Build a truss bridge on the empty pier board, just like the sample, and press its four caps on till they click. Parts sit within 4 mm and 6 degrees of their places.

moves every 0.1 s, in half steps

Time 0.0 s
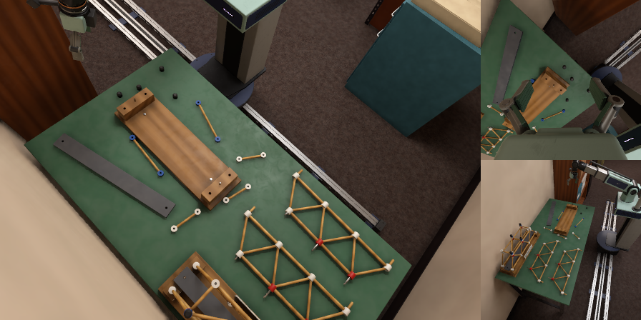C567 R410687411484599498500502600096e433639431

R500500500500500500476
R502504495497508497500
R504508485493520494500
R506516471490538487500
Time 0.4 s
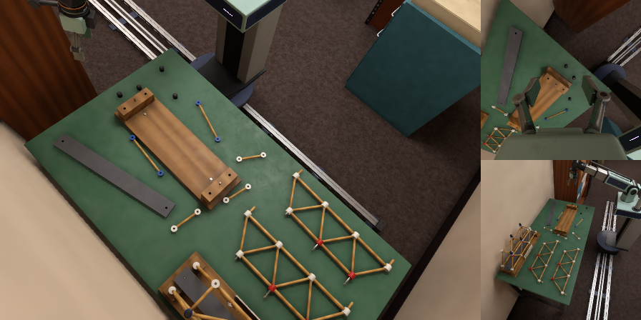C567 R410688410486599497506504600072e432639431

R507522457485554483500
R511526447483568477500
R512530440483578473500
R514534436486584469500
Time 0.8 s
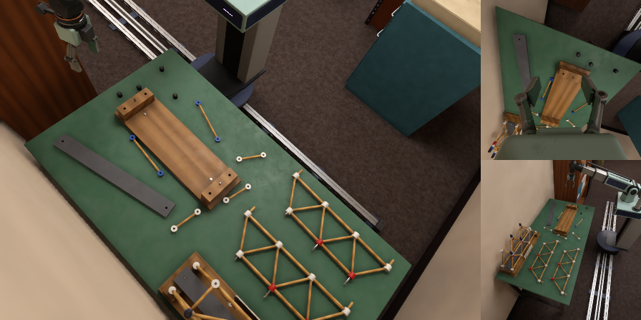C567 R412692401496600491544509590072e429642426

R514534436487586466500
R514534436490586465500
R514534436493586461500
R514532434497586460500
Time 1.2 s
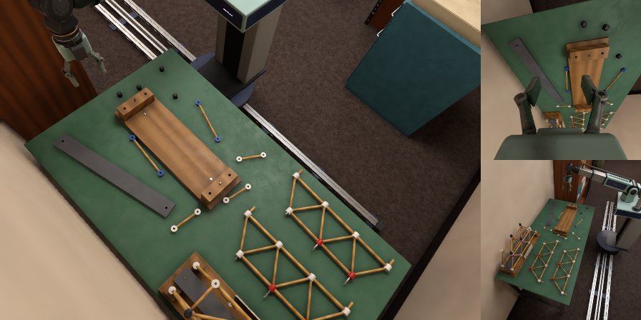C567 R415698390511598485581500558072e423647420

R514532434500586458500
R514532436505584458500
R514532436507584457500
R513532437510584456500
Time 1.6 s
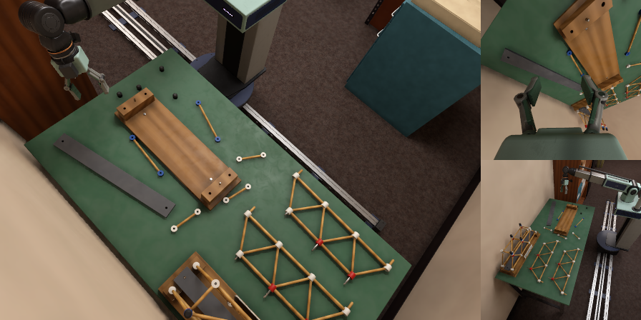C567 R417702381523595479596481520072e418653413

R513532437512582455500
R514532439516580453500
R514532439519578451500
R514530439523578450500
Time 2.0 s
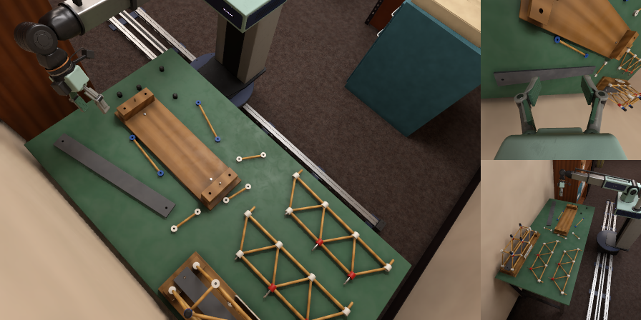C567 R419708370538588473584455469072e413660406

R514532439525576449500
R514530439527574448500
R514530439530572446500
R514530439533572447500
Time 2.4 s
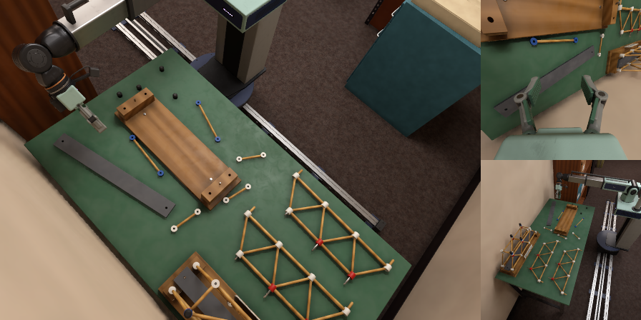C567 R421713361549581468553443437072e408668399

R514530439537570446500
R514532439538568445500
R512530440540564444500
R512530440542562443500
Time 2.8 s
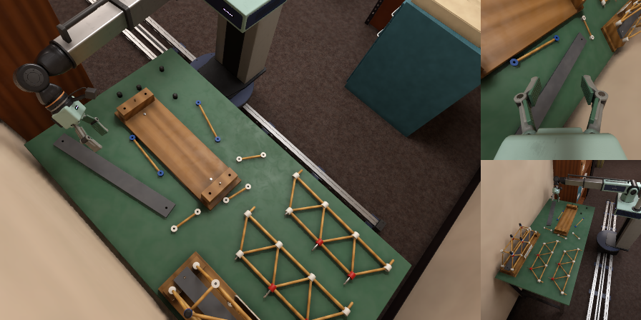C567 R424718350561570463501453412072e404677392

R512528440544560442500
R512528444543556445500
R510526449542550448500
R508522456536540455500
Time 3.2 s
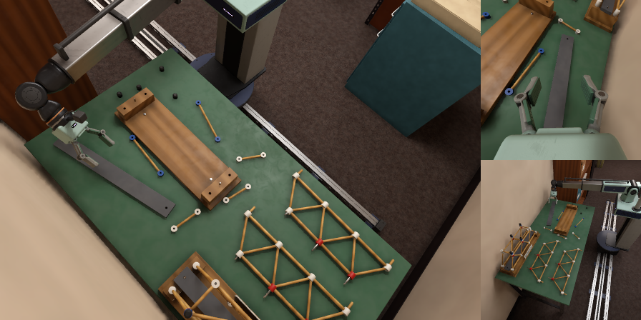C567 R425723341569560459463481409072e401687385

R506518466530532464500
R505512473521522475500
R503508483514514483500
R502504490508508490500
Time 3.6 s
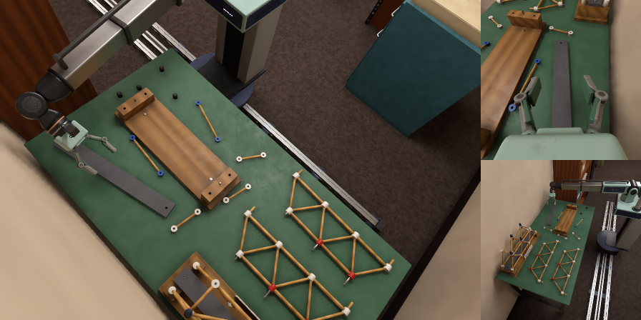C567 R426725337572555457450498413072e399692382

hold
hold
hold
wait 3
R501524502
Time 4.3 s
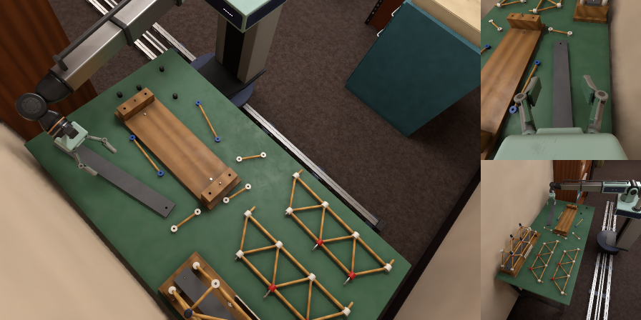C567 R426725336572554457449500414072e399692381

R501550502
R500582500
R500598500
R500598500
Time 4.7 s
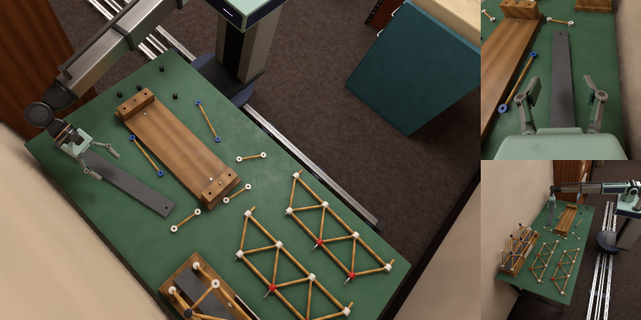C567 R426738336572554457449500414072e399702381

R498586501
R498564501
R498544501
R500528500
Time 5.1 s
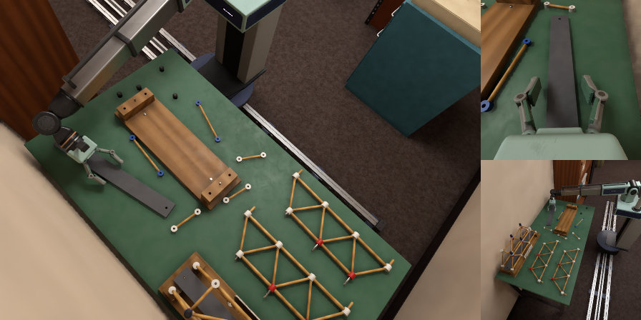C567 R426748337572554457449500414072e399712381

R500518500
hold
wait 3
R500500500500500500460
R500500500500500500460
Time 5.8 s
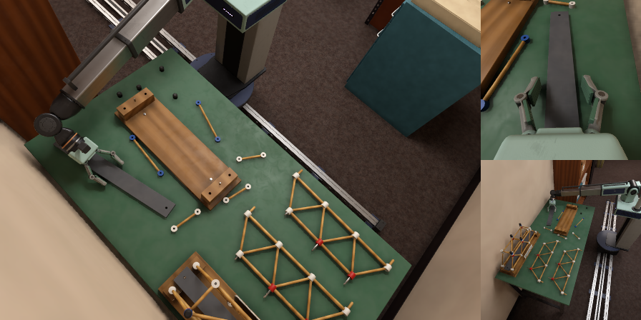C567 R426750336572554457449500414072e399714381

R500500500500500500460
hold
R500500500500500500460
R500500500500500500490
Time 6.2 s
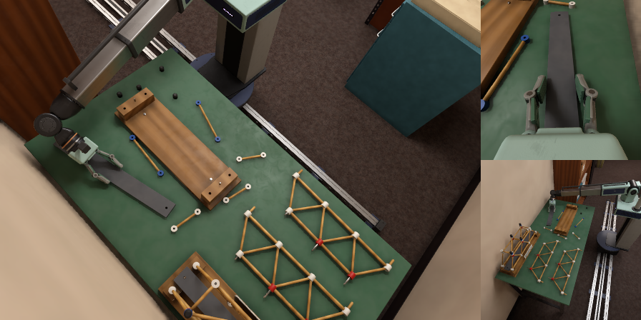C567 R426750336572554457449500414051e399714381

R500490500500500500490
R503472501500500500490
R506444504
R515418509
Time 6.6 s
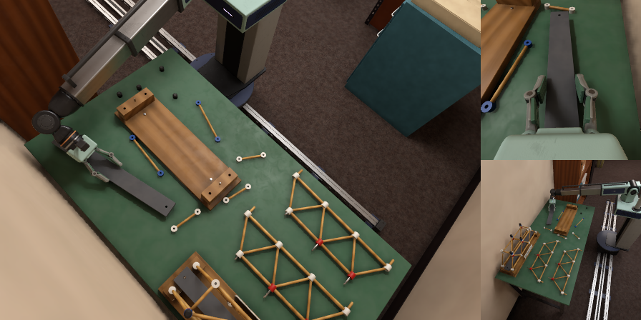C567 R427744337572554457449500414051e399711381

R533408520500502500500
R557412533499504498500
R584426547499506498500
R601448557499508498500
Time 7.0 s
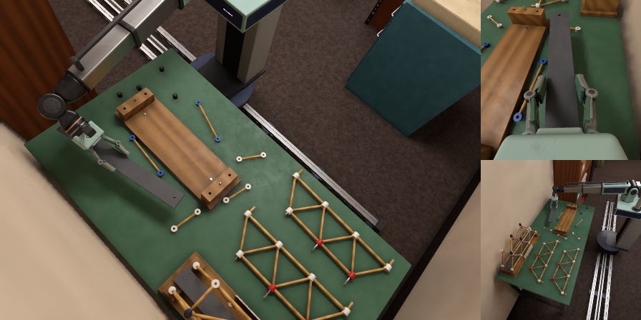C567 R436731342571554455447500415051e407699387

R610466562500510500500
R614482566500512500500
R616490565500514500500
R615494568500516500500
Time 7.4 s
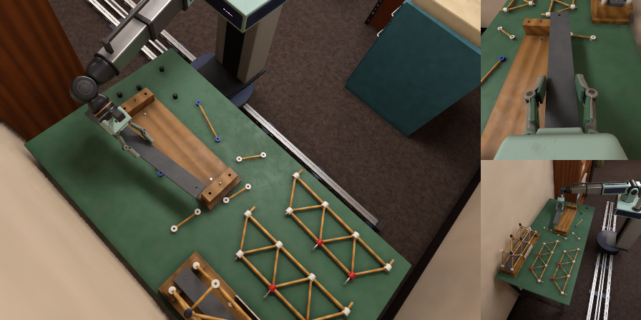C567 R455728353568554450441500419051e426695400

R612496565500518500500
R602498559500518500500
R587502550500516500500
R566508538500512500500
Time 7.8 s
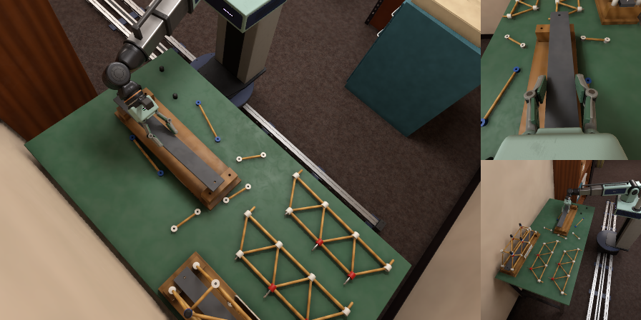C567 R471728362562555444433500425051e445694415

R546514527500508500500
R525516515
R512512508
R503508503
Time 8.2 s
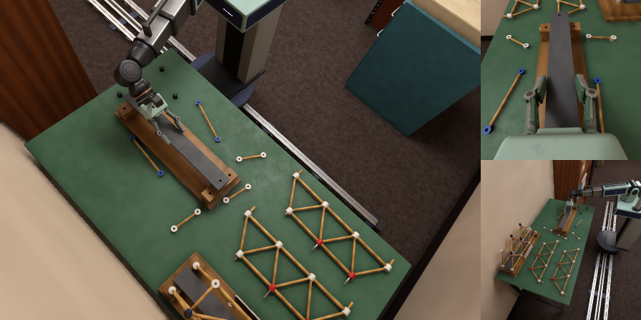C567 R475730365561554442431500427051e451696420

hold
hold
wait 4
R500502500
R500506500500502500500
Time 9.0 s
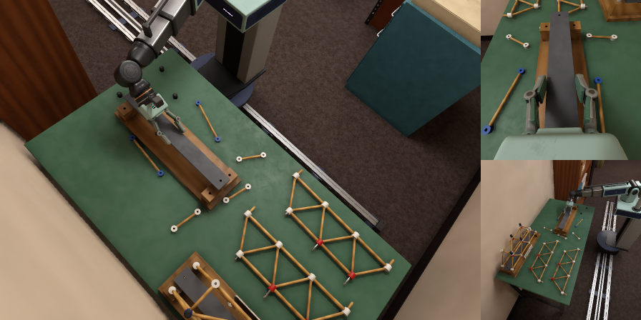C567 R475730365561555442431500427051e451696420

R500510500
R500510500
R500508500
R500506500
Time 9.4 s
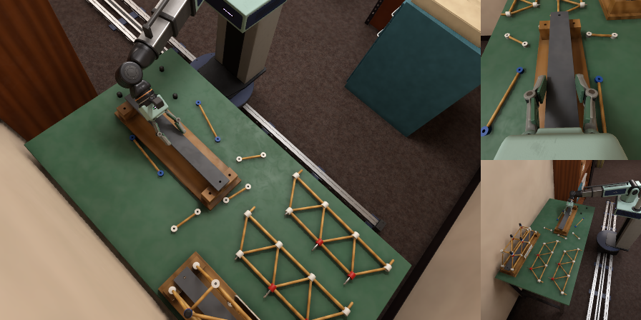C567 R475732365560555442431500428051e452698420

R500506500
R500506500
R500506500
R500508500
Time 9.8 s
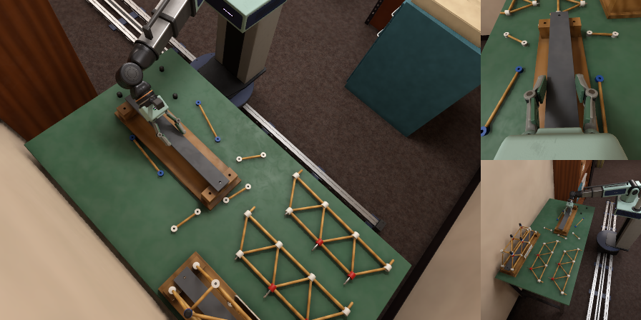C567 R475733365560555442431500428051e452699420

R500510500
R500510500
R500510500
R500510500
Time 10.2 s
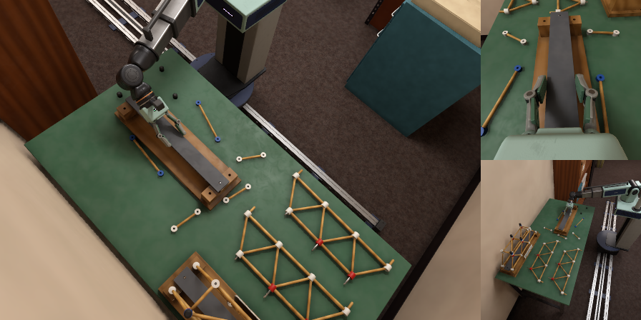C567 R475735365560555442431500428051e451700420

R500510500
hold
hold
hold
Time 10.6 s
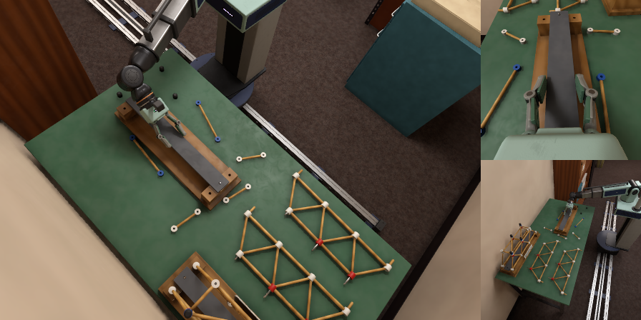C567 R475736364560554442431500428051e451701420

hold
R500502500500500500515
hold
hold
hold
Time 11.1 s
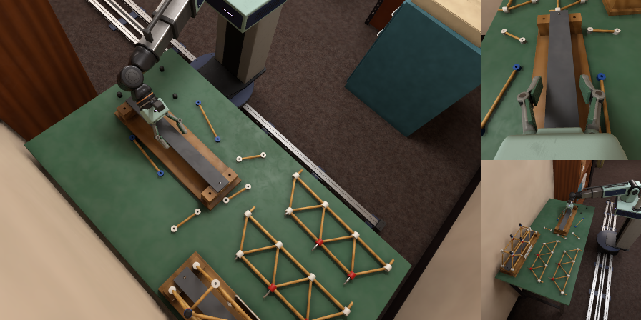C567 R475736364560554442431500428066e451701420

R500490500
R499470498
R496450486
R487436462
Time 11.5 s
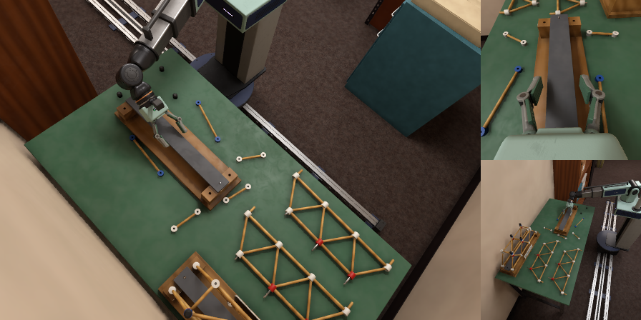C567 R475733364560555442431500428066e451698419

R478438438
R474454424501500502500
R477472431
R483488455
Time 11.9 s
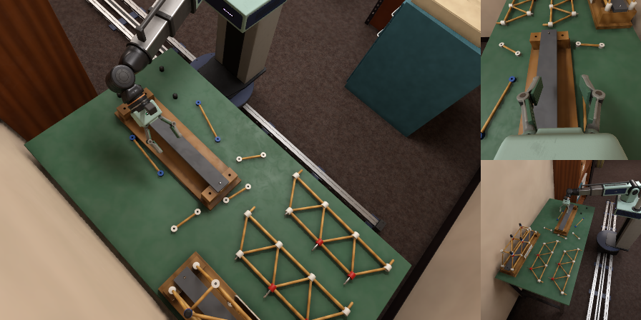C567 R472724354560555442431500428066e448691409

R492494477
hold
hold
hold
hold
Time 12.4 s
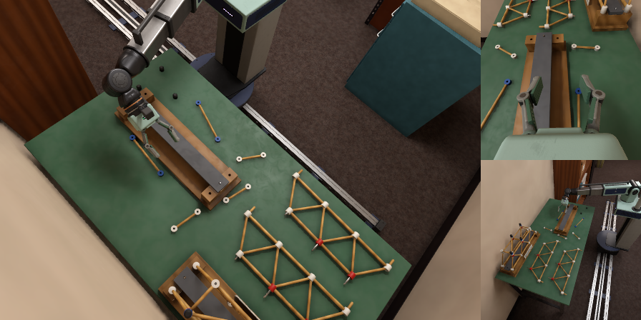C567 R471724351560555442431500428066e447690406

B500504500
B500511500
B500520500
B500528500
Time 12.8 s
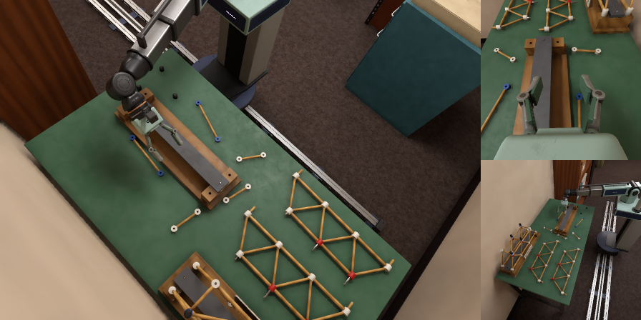C567 R475724347560555442431500428066e450691404

B500536500
B501543501
B501550501
B500556501
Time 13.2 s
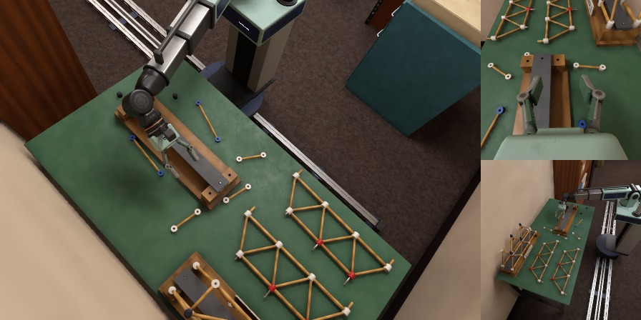C567 R489724333560555442431500428066e463691391

B500561500
B501565500
B501568500
B500570501
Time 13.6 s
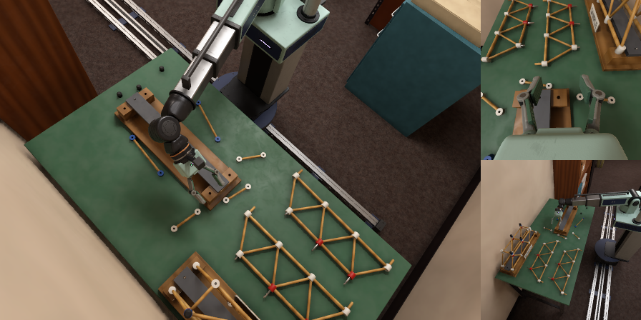C567 R510724314560555442431500428066e483690372

B500571501
B501572501
B501571501
B501568501
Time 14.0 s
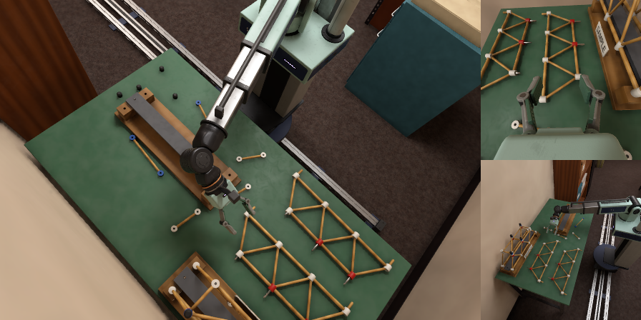C567 R533724292560555442431500427066e506690351

B501565500
B500561500
B500556500
B501550501
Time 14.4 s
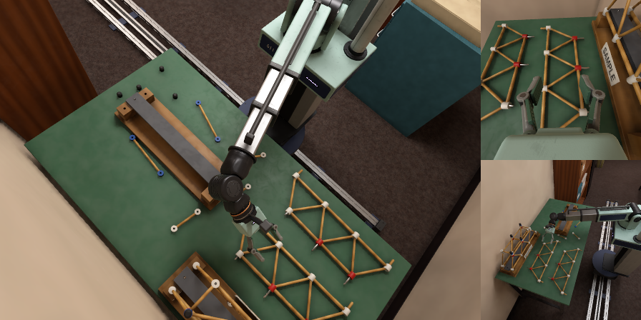C567 R551724275560555442431500427066e525690332

B501544501
B501537500
B500529500
B500521500
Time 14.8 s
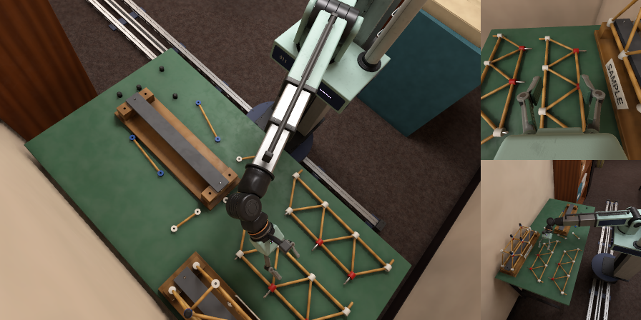C567 R562724265560555443431500427066e537690321

B500512500
hold
hold
hold
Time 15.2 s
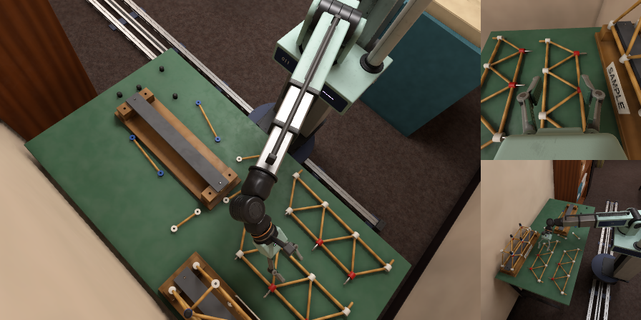C567 R563724264560555443431500427066e539690319

hold
hold
hold
R489520481
R478540462
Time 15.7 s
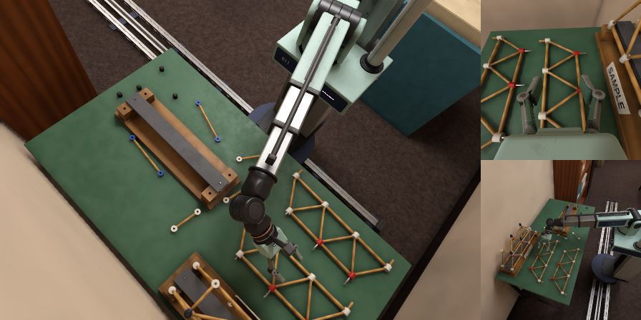C567 R563724263560555443431500427066e539691318

R469556446501502502500
R467558443
R472550454
R478538462
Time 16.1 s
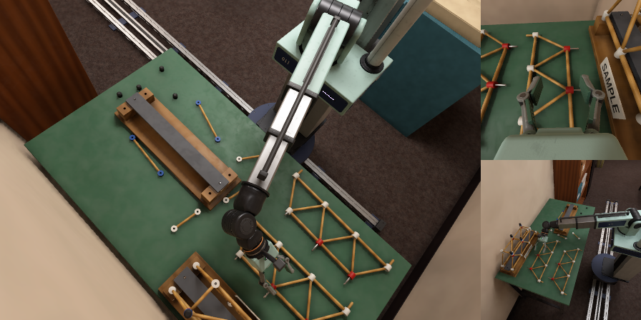C567 R558733254560556442431499428066e535698310

R484526474
R490518483
hold
hold
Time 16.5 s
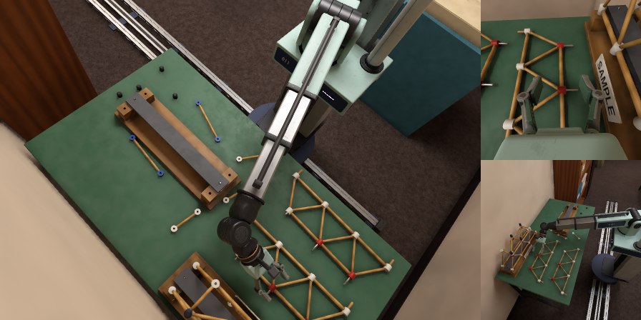C567 R556737251560556442431499428066e533702306

hold
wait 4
R500516500502500499468
R500534500
R500546500
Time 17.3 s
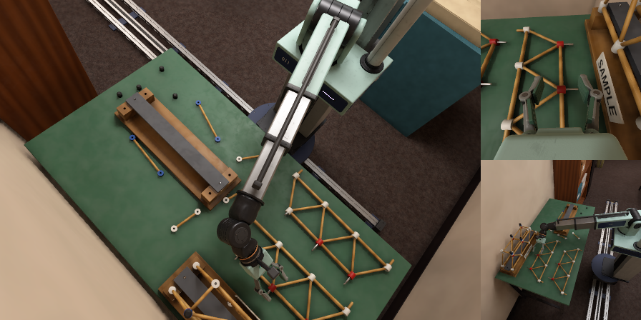C567 R556739251560556443431500428053e532703306

R500544500
R500536500
R500526500
R500516500
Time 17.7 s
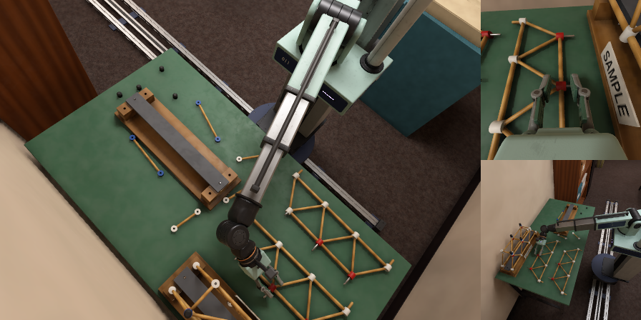C567 R556745251560556443431500428034e532709306

R500510500
hold
hold
hold
R500502500500500500466
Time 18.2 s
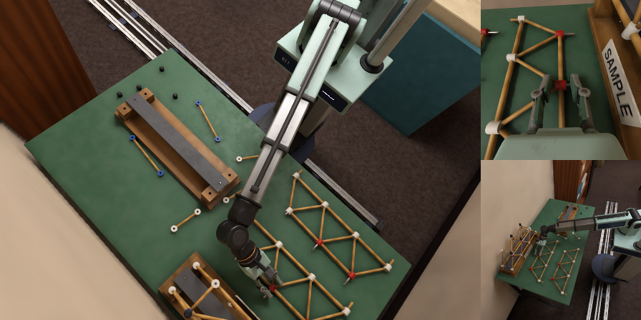C567 R556746251560556443431500428034e532710306

hold
hold
hold
R500502500
